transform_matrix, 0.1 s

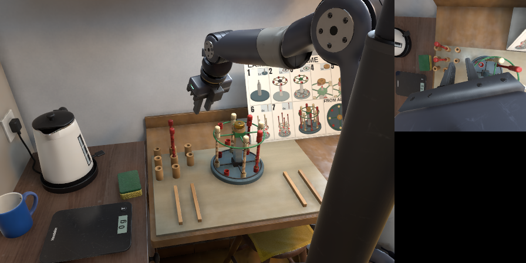R 512 364 215, 33 27 -90, 63 -78 0, 27. Base. Camera -265 261 623, 84 13 -53, 14 -99 -2
matrix: 0.706 0.626 0.333 0.512 0.565 -0.780 0.267 0.364 0.427 0.000 -0.904 0.215; gripper: 0.027
base: 0.000 0.000 0.000

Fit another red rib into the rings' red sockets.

matrix: 0.665 0.678 0.313 0.496 0.614 -0.735 0.289 0.416 0.426 0.000 -0.905 0.204
